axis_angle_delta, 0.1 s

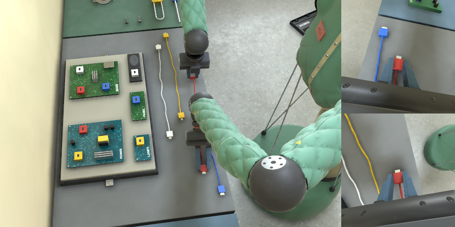R 581 -106 39, -1 -14 -99, -100 7 0, 21. L 608 281 16, 6 76 -64, 100 -8 0, 21. Base. Camera 786 827 1131, -7 -57 -82, -99 13 -1

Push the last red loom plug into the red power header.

right position: 0.5 0.2 0.5; rotation: 0.44 -0.37 -0.82 3.0; gripper: 0.0
left position: 0.4 -0.7 0.7; rotation: -0.56 -0.54 0.63 3.2; gripper: 0.0
base: 0.0 0.0 0.0
